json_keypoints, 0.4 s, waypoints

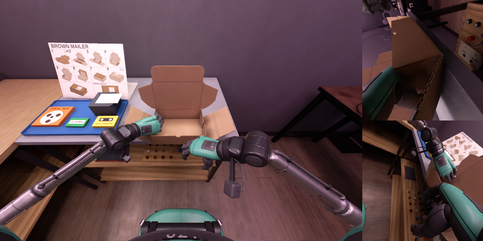R 317 -50 856, 3 11 -99, 49 86 11, 58, tips 16 11 125, 21 83 126, 4 84 125, -13 81 121, -27 82 110. L 523 121 842, 89 1 -46, -1 100 1, 0, tips 15 -38 123, 21 -50 124, 4 -51 124, -12 -51 122, -28 -50 110. Base. Head 0 41. Camera 141 -1 1284, 66 0 -75, 0 -100 0
{"right": {"points": [312.9, -63.2, 975.7, 297.5, -83.9, 852.3, 335.6, -16.8, 860.7], "thumb": [15.9, 10.9, 124.5], "index": [20.9, 83.3, 125.7], "middle": [3.9, 83.8, 125.4], "ring": [-12.6, 81.3, 121.5], "little": [-26.9, 82.0, 109.8]}, "left": {"points": [415.8, 119.3, 897.1, 522.4, 130.6, 842.2, 522.6, 110.6, 842.1], "thumb": [15.5, -37.7, 123.1], "index": [21.2, -50.3, 124.0], "middle": [4.0, -51.0, 123.7], "ring": [-12.2, -51.3, 121.7], "little": [-28.1, -49.8, 109.6]}, "base": [0.0, 0.0, 0.000], "head": [-0.001, 0.718]}

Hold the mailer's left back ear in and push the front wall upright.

{"right": {"points": [336.3, -179.1, 995.5, 330.5, -184.3, 869.2, 356.4, -111.7, 890.3], "thumb": [15.4, 9.6, 124.2], "index": [20.9, 83.8, 125.7], "middle": [3.9, 84.3, 125.5], "ring": [-12.9, 84.9, 121.9], "little": [-27.1, 86.4, 109.4]}, "left": {"points": [443.6, 119.9, 894.0, 550.7, 131.4, 840.1, 550.9, 111.4, 840.0], "thumb": [18.4, -54.6, 116.3], "index": [19.9, -39.9, 119.4], "middle": [4.3, -47.2, 121.7], "ring": [-11.7, -49.4, 120.6], "little": [-28.0, -49.8, 109.6]}, "base": [0.0, 0.1, 0.000]}
